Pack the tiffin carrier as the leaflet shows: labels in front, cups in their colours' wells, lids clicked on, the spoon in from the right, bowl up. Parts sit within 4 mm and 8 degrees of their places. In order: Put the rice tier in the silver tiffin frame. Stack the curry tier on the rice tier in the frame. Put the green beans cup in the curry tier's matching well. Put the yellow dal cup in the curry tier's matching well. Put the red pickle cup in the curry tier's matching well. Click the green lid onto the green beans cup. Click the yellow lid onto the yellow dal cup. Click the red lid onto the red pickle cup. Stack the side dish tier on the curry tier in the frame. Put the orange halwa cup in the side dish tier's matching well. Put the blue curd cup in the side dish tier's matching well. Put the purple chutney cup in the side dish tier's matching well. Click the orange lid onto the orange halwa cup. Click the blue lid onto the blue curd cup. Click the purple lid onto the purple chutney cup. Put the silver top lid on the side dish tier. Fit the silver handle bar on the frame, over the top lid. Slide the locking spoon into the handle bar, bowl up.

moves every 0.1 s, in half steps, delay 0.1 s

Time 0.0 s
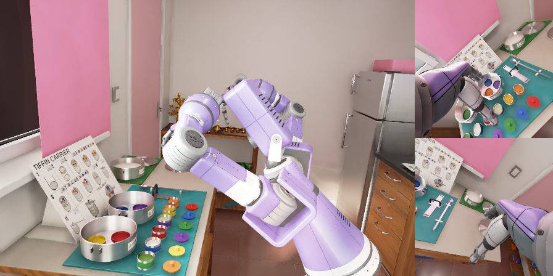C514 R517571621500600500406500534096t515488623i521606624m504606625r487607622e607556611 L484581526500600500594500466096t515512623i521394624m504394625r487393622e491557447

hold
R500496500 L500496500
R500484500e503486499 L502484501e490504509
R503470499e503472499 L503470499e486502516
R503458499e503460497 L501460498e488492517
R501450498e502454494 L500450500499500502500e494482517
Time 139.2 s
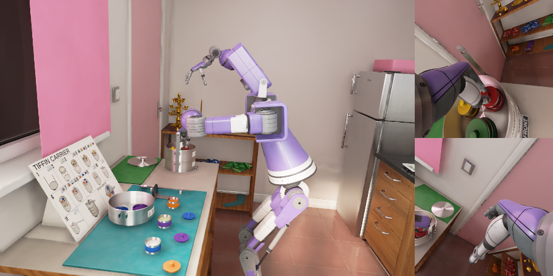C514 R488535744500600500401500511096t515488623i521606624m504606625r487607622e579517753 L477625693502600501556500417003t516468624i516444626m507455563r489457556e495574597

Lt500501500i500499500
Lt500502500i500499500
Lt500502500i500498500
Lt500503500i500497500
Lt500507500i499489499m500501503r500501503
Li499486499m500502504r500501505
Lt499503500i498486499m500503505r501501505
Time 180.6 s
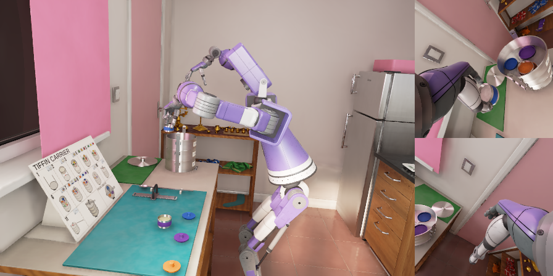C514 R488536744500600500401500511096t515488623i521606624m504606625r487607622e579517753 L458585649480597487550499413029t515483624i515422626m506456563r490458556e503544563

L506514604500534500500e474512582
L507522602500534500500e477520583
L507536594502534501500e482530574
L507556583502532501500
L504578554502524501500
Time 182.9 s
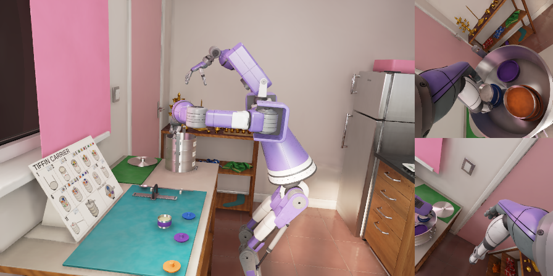C514 R488535744500600500401500511096t515488623i521606624m504606625r487607622e579517753 L461614685475597498507500400029t515483624i515422626m506456563r490458556e494562591

L498508499
L500510500
L500500500
hold
hold
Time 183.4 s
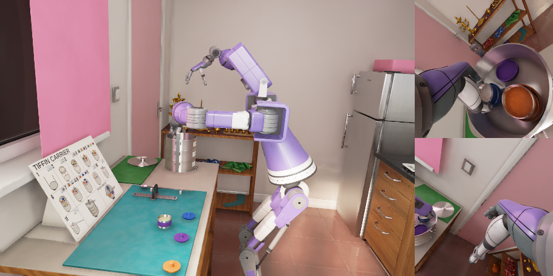C514 R488535744500600500401500511096t515488623i521606624m504606625r487607622e579517753 L461615685476597498507500400029t514483624i515422626m506456563r490458556e494563591

L500500500
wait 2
Lt501489498i502511498
Lt500499500i500501500
Lt500501500i500499500
Lt500501500i499499500
Lt500502500i500498500
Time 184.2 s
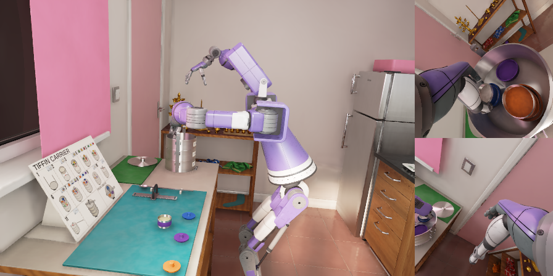C514 R488535744500600500401500511096t515488623i521606624m504606625r487607622e579517753 L461615685476597498507500400033t514486624i515420626m506456563r490458556e494563591

Lt500502500i500498500
Lt500506500i500495500m500501504r500501504
Lt500504500i500497500m500500506r500501505
Lt501502500m500500506r500501505
Lm500500506r500501505
Lm500500505r500501505
Lm500500504
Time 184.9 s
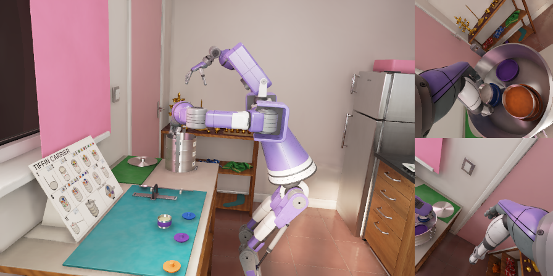C514 R488535744500600500401500511096t515488623i521606624m504606625r487607622e579517753 L461615685476597498507500400039t515490624i515416626m506456570r490459562e494563591

L500488500
L500466500
L498446489
L493436470501500498500
L488440445501500496500
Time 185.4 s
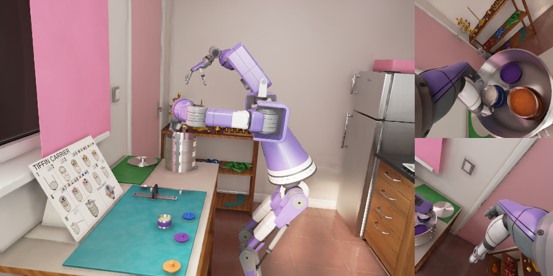C514 R488535744500600500401500511096t515488623i521606624m504606625r487607622e579517753 L461608684476597498507500400039t515490624i515416626m506456574r490460566e495560590

L483460420499500496500e510480436
L481474402499500496500
L481482396499500496500
L483492397500498494500
L485492397
